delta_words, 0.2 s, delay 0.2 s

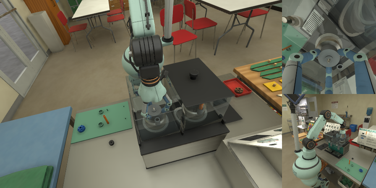R -11 430 334, 0 100 0, 41 0 -91, 52, tips 0 -34 147, 29 17 146, -30 17 147. Base. Camera 1418, -10 70 70, 99 15 0

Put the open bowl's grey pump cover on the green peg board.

R left 1 up 51 close 15t500516495i480489492m519490493 B500500500
